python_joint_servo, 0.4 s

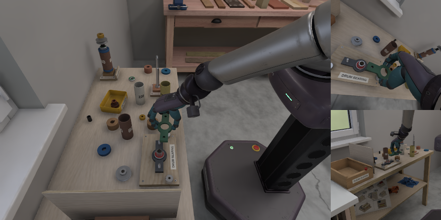R joints -60 63 -53 120 133 25 -80, 507 83 92, 0 0 -100, 98 -20 0, 44, tips 15 17 124, 24 75 125, 6 76 125, -10 42 56, -22 42 51. Torso joints 648. Base. Camera 506 493 572, 0 -71 -70, -100 -1 2
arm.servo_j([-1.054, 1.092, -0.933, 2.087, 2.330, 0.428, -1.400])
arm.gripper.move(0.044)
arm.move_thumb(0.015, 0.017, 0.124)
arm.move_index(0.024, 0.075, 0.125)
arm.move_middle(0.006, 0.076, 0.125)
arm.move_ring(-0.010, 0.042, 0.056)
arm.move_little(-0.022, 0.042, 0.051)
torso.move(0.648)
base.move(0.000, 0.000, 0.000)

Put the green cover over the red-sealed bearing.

arm.servo_j([-1.107, 1.110, -0.841, 1.960, 2.334, 0.311, -1.367])
arm.gripper.move(0.029)
arm.move_thumb(0.016, 0.039, 0.120)
arm.move_index(0.022, 0.064, 0.123)
arm.move_middle(0.006, 0.065, 0.122)
arm.move_ring(-0.011, 0.042, 0.056)
